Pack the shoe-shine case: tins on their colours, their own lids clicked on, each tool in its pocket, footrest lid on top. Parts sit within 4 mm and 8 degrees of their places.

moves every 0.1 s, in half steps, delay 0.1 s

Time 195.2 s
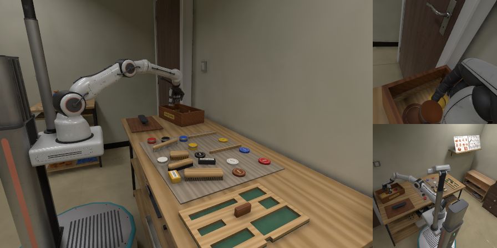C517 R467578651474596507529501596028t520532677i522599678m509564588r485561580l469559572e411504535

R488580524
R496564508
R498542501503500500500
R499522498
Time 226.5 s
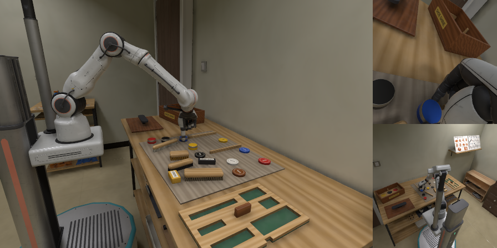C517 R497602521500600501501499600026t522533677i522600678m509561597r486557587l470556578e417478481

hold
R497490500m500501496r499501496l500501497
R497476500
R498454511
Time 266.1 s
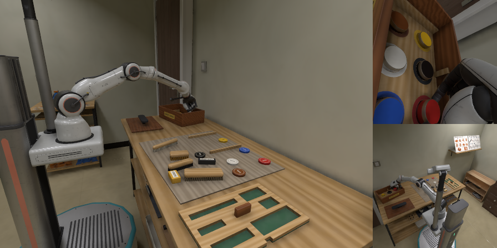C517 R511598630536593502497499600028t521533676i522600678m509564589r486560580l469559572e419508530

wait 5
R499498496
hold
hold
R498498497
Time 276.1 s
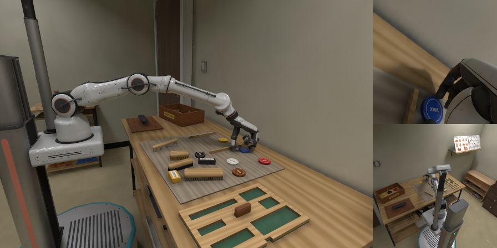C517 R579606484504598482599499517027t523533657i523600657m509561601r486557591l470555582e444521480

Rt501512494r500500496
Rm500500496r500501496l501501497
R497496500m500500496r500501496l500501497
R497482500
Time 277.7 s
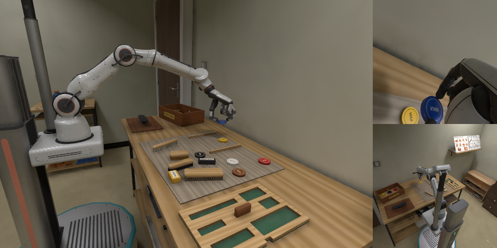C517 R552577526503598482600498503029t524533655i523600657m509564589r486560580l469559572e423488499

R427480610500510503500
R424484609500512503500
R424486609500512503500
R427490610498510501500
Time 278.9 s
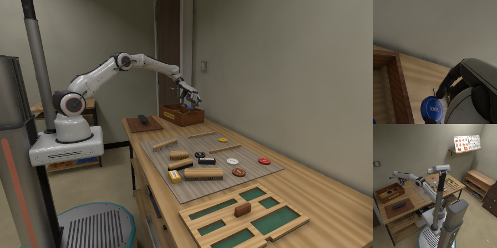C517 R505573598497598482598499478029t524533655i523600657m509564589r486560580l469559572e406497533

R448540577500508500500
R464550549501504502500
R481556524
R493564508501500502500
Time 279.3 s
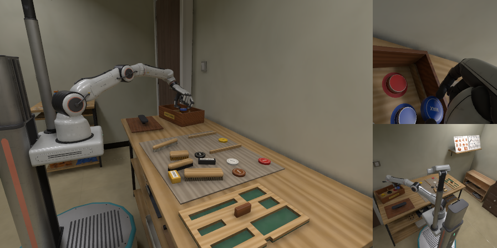C517 R493581615496598482596499472028t524533655i523600657m509564589r486560580l469559572e404512545

R498566501
R498554497
R499532496
R500510497
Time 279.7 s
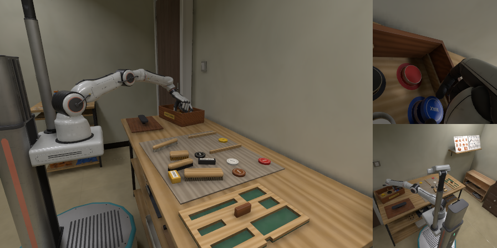C517 R492595617495598482596499472028t524533655i523600657m509564589r486560580l469559572e405518547

R499502498
hold
hold
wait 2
R501496494
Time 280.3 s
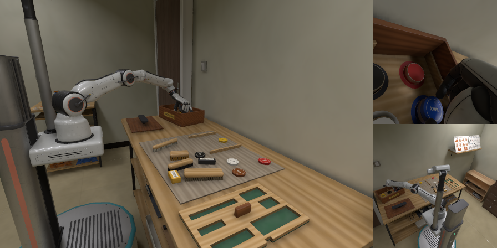C517 R492597617496598482596499472028t524533655i523600657m509564589r486560580l469559572e405518547

R500496493
hold
hold
hold
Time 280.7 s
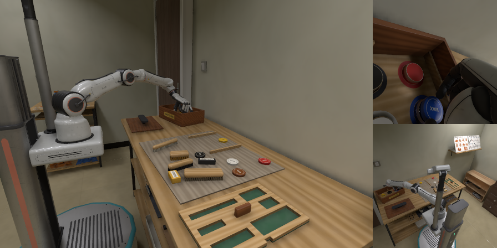C517 R492597616496598482596499472028t524533655i523600657m509564589r486560580l469559572e405517547

R500506497t500517494i503483493r499501500
R502512496t500518494i503482493
R500514497
R499512498i503481492
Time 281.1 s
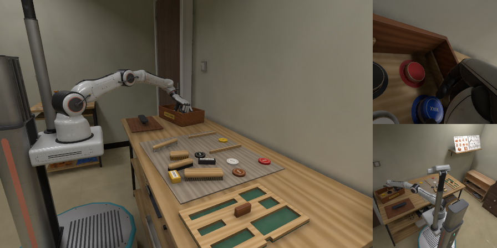C517 R493599616495598482596499472028t524533655i524600657m509564589r485561580l469559572e405518547

R499516498
R500520497
R499524496
R498536497
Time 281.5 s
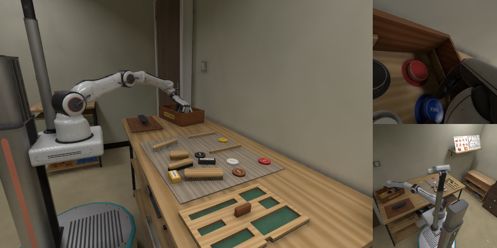C517 R493601616496598483596499472029t523532655i523600656m509564589r485561580l469559572e405519547

R498542497
R496546495
R496546495
Rt505520495i503483495r500501499
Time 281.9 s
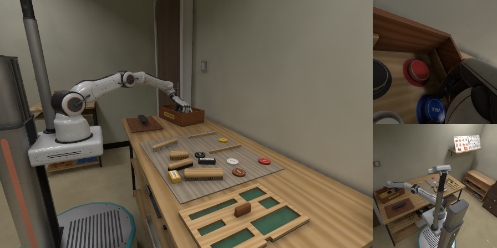C517 R493603617497599484596498472030t520531653i524600654m509564589r485561580l469559572e406520547

R495532494
R495520494
R495508494
R495500494
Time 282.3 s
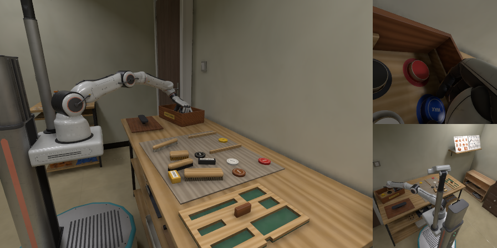C517 R493602617496599483596499472030t520532654i524600655m509564589r486561579l469559572e406520547

R498498494
hold
hold
Rt501510497i501491497
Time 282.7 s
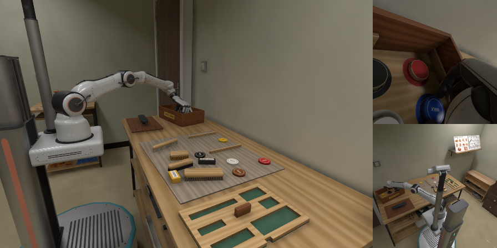C517 R493602616496598483596499472029t522532655i524600655m509564589r486561579l469559572e406519547

R498498497t499500500i500499500
Rt500499500i500501501
R498496497t500498500i500502503
Rt499497502i499503505
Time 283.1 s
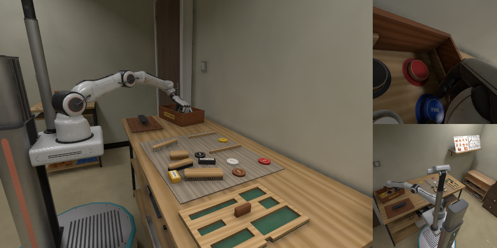C517 R493602616496598483596499472030t522531655i524600656m509564589r486561579l469559572e405519547

R499496496t499497503i499502505
R499494496t498491514i499504513m500498506r500498505l501498505
R498490497t499493513i499503510m500497510l500498504
R499488498t498496508i499504506m500498511r500497509l501497508
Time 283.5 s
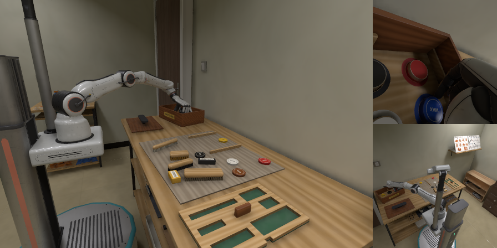C517 R493601616496598482596499472038t522526665i523606668m509563593r486560582l469558574e405519547

R499490498t500500501i499504501m500500509r500499506l501499505
R500488497t498502498i499502500m500501506r500500505
R498486497t499503498r500500503l500500502
R498490497t499500500m500500502r500500503l500500502
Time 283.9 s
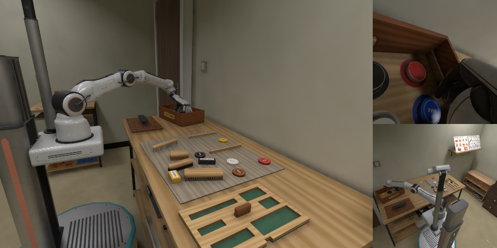C517 R493599616496598482596499472039t521525668i522609671m509562604r486558590l470556580e405519547

Rt501498502l500500502
Rr500499502l501500503
Rr500499502
R500496497
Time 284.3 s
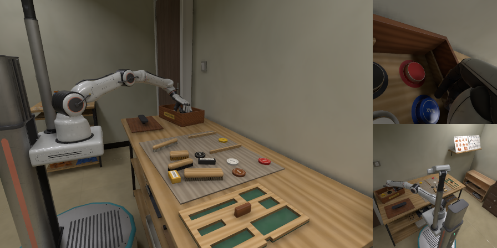C517 R493599616496598482596499472041t521524669i521609671m509562605r486558593l470556584e405518547

R500482497
R500464497
R499434498
R498416494
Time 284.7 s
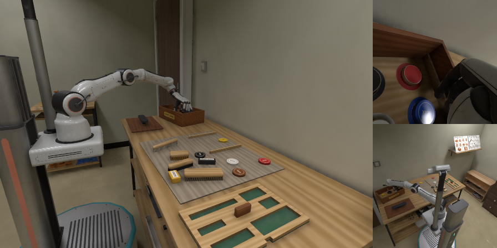C517 R493593616496598482596499472041t522524669i521609671m509562605r486557594l470556584e405517546

R501412484
R506424471
R510444450503502500500
R514460432504502499500
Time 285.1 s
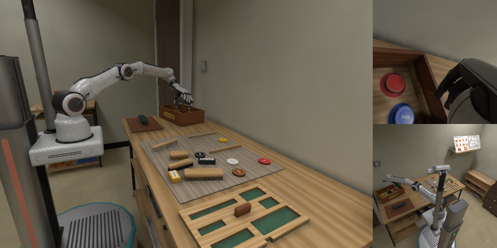C517 R494576612496598483596499472041t522524669i521609671m509562605r486557594l470556584e404509543

R517478412506502498500
R518496401506502498500
R519512396506500498500
R518522397506500498500
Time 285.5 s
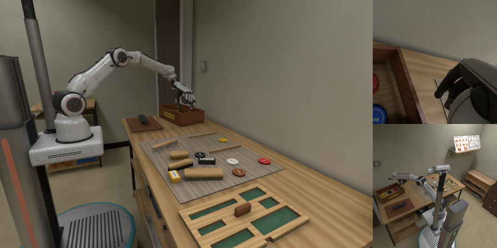C517 R498573593497599487596499471041t522524669i521609671m509562605r486557594l470556584e402489530

R517530400504502499500
R518534401504502499500
R520540403504502499500
R518542407505502496500
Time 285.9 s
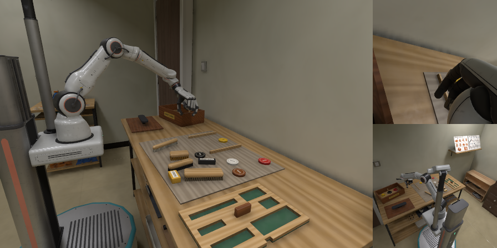C517 R503581572498600492596500471041t522524669i521609671m509562605r486557594l470556584e401479518

R514540419
R512534436503502498500
R507526460
R502518476
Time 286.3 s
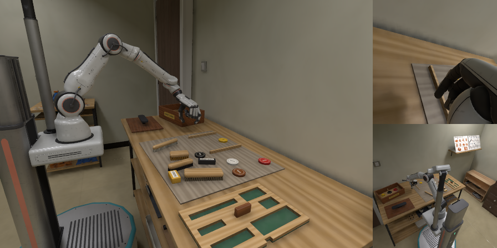C517 R506590556499600495595500470041t521524669i521609671m509562605r486557594l470556584e402475510

R500508490
hold
hold
hold
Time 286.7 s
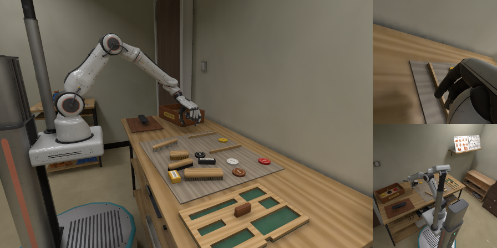C517 R506592554499600495595499470041t521524669i521609671m509562605r486557594l470556584e402475509

hold
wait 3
B500504500
B501516500
R498498501 B501532500
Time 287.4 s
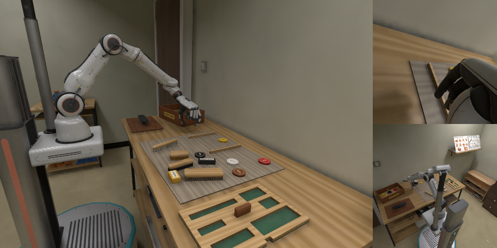C517 R506592555499600495595499470041t521524669i521609671m509562605r486557594l470556584e402475510

B502545500
B502550500
B502549500
B501541501
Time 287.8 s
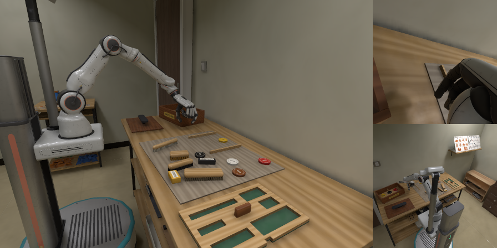C517 R500592571499600495595499470041t521524669i521609671m509562605r486557594l470556584e396475526

B501528501
B501511500
hold
hold
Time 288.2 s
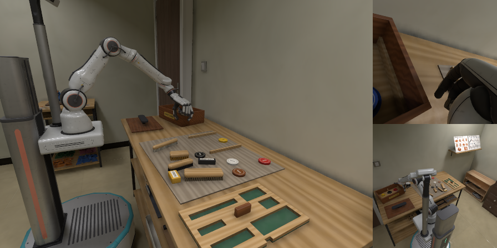C517 R494591584500600494595499470041t521524669i521609671m509562605r486557594l470556584e391475539

hold
hold
hold
hold
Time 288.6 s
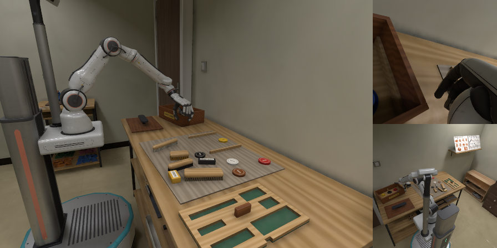C517 R495592583499600495595499470041t521524669i521609671m509562605r486557594l470556584e391475538

hold
R502496483t501505492i501495491
R507494462502500499500t501505491
R513490430506500498500t500504492i500498494
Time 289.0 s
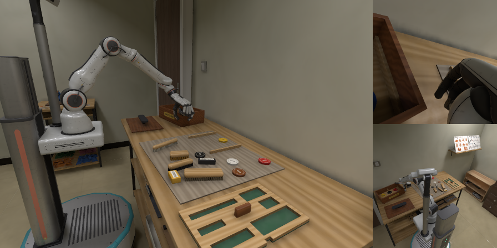C517 R495591581499600495595499470035t522527665i522605665m509562605r486557594l470556584e391475537

R518488404507502500500t500504499i500497500m500500499r500500499l500500499
R522486386507502500500t500501498i500500498m500500501r500499500l500499500
R523488378508502497500t500502500i500497499m500500499r500500499
R524488375508502497500t500504499i501496498m500500496r500500496l501501497
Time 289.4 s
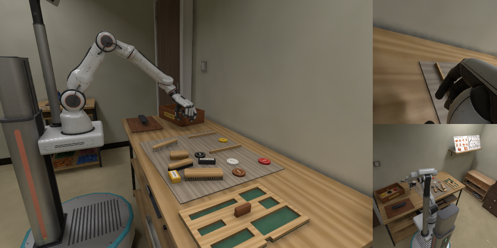C517 R500589560500600500595500469030t522531660i522602661m509562605r486557593l470555584e389470528

R524490375508502497500t500499499i500501499m500501500r500500501l501500500
R524492375508502497500m500500502r500500502
R522494373506502495500
R524494375505502496500l500500501
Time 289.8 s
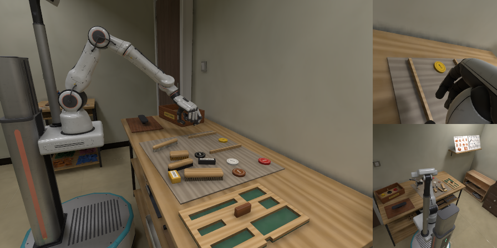C517 R505588533502600506595500468031t522531659i523603660m509562605r486557594l470555584e388467516

R525496376506502498500
R524498382508502497500
R522502386505502496500
R521504392505502496500
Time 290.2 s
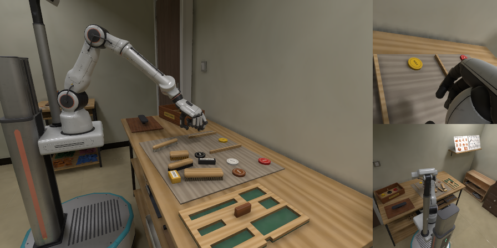C517 R511588506504599512595500467032t522530659i522603660m509562606r486557594l470555585e389467506

R519508398505502496500
R517512402505502496500
R517522402505502496500
R516530405503502498500
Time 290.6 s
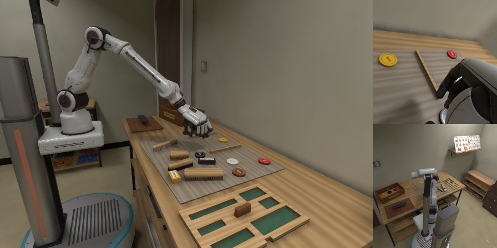C517 R516590484506599516594500466032t522530659i522603660m509562606r486557594l470555585e394470497

R512538423502502496500
R508542447502502496500
R503538470
R500526490
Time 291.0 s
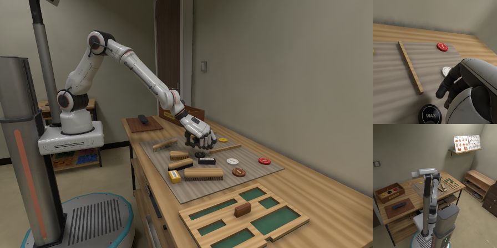C517 R519599469507598519594500466032t522530659i522603660m509562606r486557594l470555585e401476489

R498512501
hold
hold
hold
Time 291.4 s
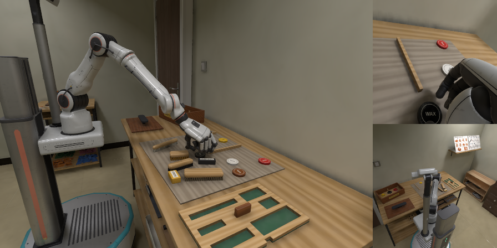C517 R519602468507598518594499465032t522530659i522603660m509562606r486557594l470555585e403478487

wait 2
R497496502
hold
R497498502
hold
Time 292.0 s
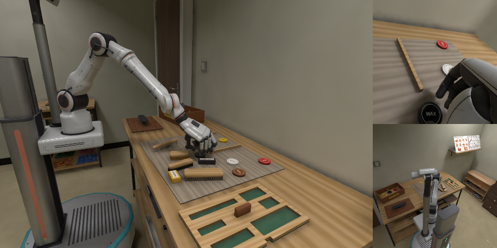C517 R519602469508598518594499465032t522530659i522603660m509562606r486557594l470555585e403478488

R498498501
hold
R498502501
R497512500
R497518500500498500500
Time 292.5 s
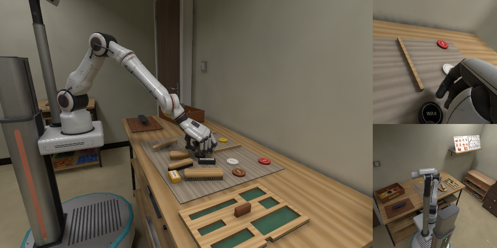C517 R519603469508598518594499465032t522530659i522603660m509562606r486557594l470555585e403478488

R497520500
R498512501500500500500
hold
hold
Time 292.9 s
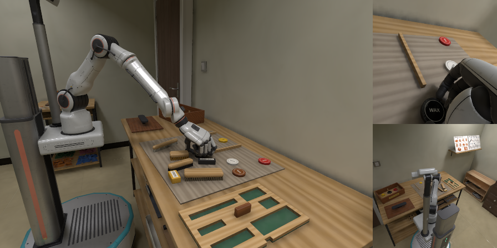C517 R519607469507598518594500466032t522530659i522603660m509562606r486557594l470555585e405480487

hold
Rt501505496i501495496
hold
Rt501504497
Rt500500501i500499500
Rt500503501i501497500m500500497r500500497l500501497
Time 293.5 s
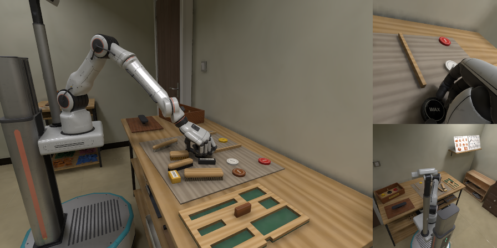C517 R519606469507598518594500466027t523533655i523600657m509562606r486557594l470555585e405480487

Ri501496499m500499495r500500496l501500496
Rt501506496i501494497r500500496l501500496
Rt501507496m500500495r500500496l501501496
Rt501508496i501493497m500500496r500500496l500501497
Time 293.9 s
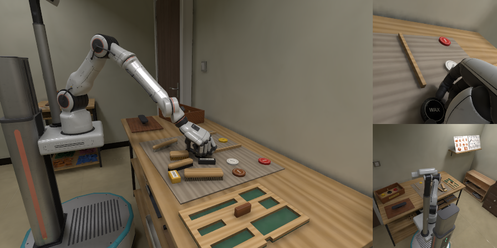C517 R519606469507598518594500466027t523532657i524600657m509561601r486557590l470555581e405480487

Rm500500496r500501496l500501497
Rt501509497i501491497m500501496r500501497l500501497
R497490502r500501497
R498474507t501510497i501490497m500501497r499501497l500501498
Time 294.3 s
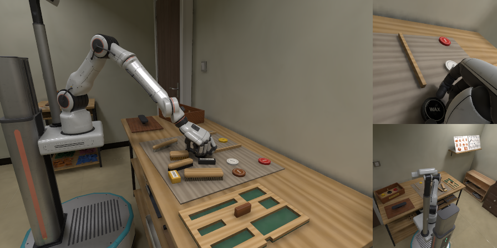C517 R519606469507598518594500466028t523532655i523600656m509562596r486558585l470557577e405480487

R496452525
R492434553t501511496i502489496m500501497r499502498l500501498
R488430581
R485434604t501513496i502488496m500501497r500502498l500501498
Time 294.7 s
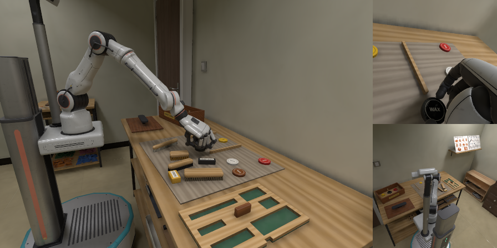C517 R518597475507598518594499466028t523532655i523600657m509563593r486559583l469558575e400475491

R483444618
R484452625t501514496i502486495r500501498
R483460628
R483464628
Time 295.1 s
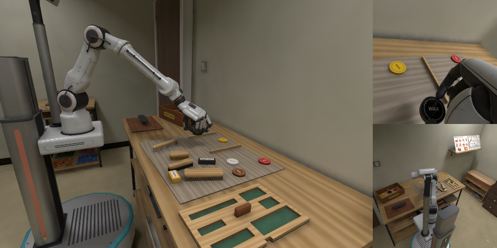C517 R515585499508598518594499466028t523533655i523600657m509564590r486560581l469559573e391468501

R483468630
R484474632
R483478630
R483480630
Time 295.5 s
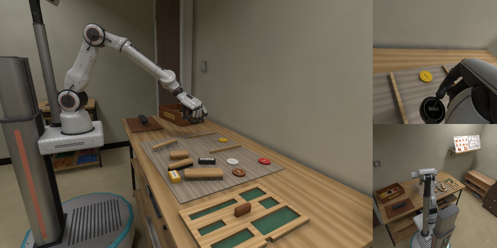C517 R512578527508598517594499465028t523533655i523600657m509564590r486561580l469559573e386465510

R482482629
R483488628
R484490629
R483492628
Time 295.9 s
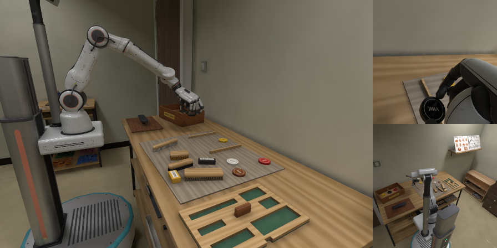C517 R509575556508598518594499465028t523533655i523600657m509564590r486561580l469559573e385466519

R483492630
R483496628
R483502628
R483504630
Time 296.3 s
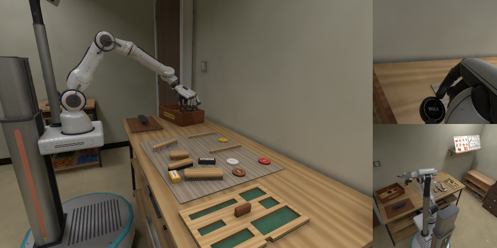C517 R505573585507598518594499465028t523533655i523600657m509564590r486561580l469559573e388470530

R483508628
R484512625
R484518625
R485524626
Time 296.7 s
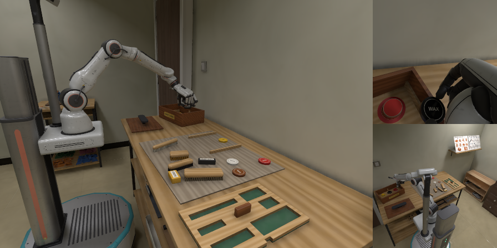C517 R502576614507598518594500465028t523533655i523600657m509564590r486561580l469559573e391479545

R486536618
R486550611
R488558591
R492562563
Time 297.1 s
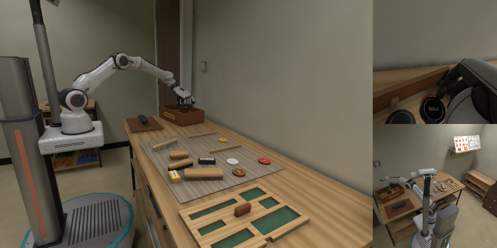C517 R498584641507598518594500465028t523533655i523600657m509564590r486561580l469559573e395496561

R497554532
R500538510
R501518502
hold
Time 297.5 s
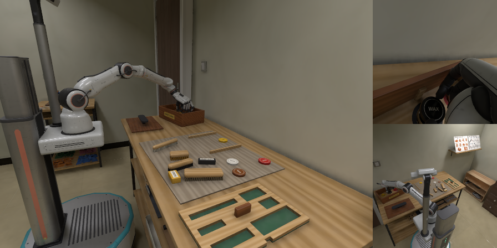C517 R497596651507598518594500465028t523533655i523600657m509564590r486561580l469559573e397508568

hold
hold
hold
R499498496
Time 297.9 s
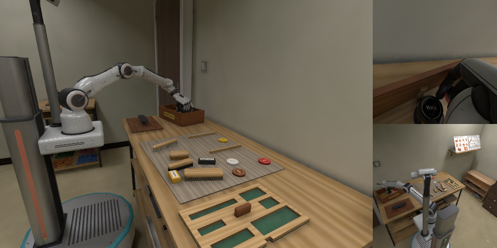C517 R497597651507598518594500466027t523533655i523599657m509564590r486561580l469559573e397508568

R500498493
hold
hold
hold
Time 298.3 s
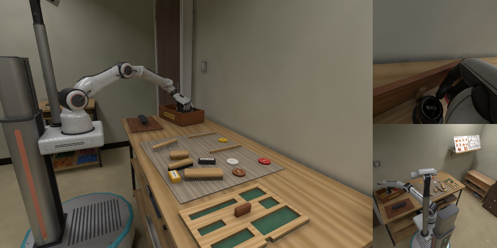C517 R498597650507598519594500466027t523533655i523599657m509564590r486561580l469559573e397507567

R496500491t502516495i503485494m500500499r500501499
R491504484t502519494i503482493
R493506488499500498500
R496508495
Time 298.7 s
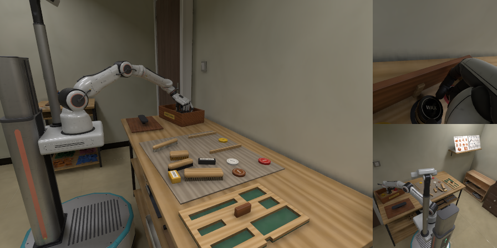C517 R497598649507598518594499466027t523533655i523599657m509564589r486561580l469559573e397506567

R499510498i503481492
R499512498
R500516497
R499524496
